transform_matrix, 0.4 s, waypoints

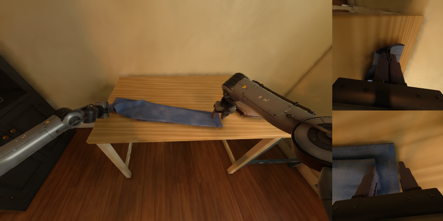R 707 -299 825, 18 0 -98, -5 -100 0, 46. L 766 382 833, 85 -4 -53, 53 -2 85, 7. Base. Head 2 45. Camera 241 3 1334, 71 2 -71, 3 -100 0
right matrix: 0.983 -0.050 0.175 0.707 -0.050 -0.999 -0.005 -0.299 0.175 -0.004 -0.985 0.825; gripper: 0.046
left matrix: 0.049 0.532 0.845 0.766 0.999 -0.024 -0.043 0.382 -0.002 0.846 -0.533 0.833; gripper: 0.007
base: 0.000 0.000 0.000
head: 0.034 0.785

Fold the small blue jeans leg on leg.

right matrix: 0.983 -0.055 0.174 0.709 -0.055 -0.998 -0.003 -0.270 0.173 -0.007 -0.985 0.832
left matrix: 0.049 0.543 0.838 0.766 0.999 -0.027 -0.041 0.382 0.001 0.839 -0.543 0.833; gripper: 0.004
head: 0.032 0.785
